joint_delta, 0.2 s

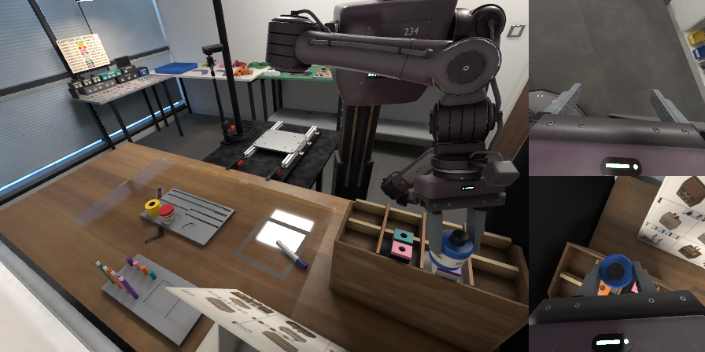R joints 101 14 -101 78 -70 -8 -30, 620 -9 1207, 41 7 -91, 8 -100 -4, 49. L joints 19 8 -124 50 -68 -44 125, 18 271 723, -20 66 -72, 71 61 36, 110. Torso joints 943. Base. Camera 906 -270 1576, -79 -13 -60, -9 99 -10

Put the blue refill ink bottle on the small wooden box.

R496428497448528496455490 B500500500
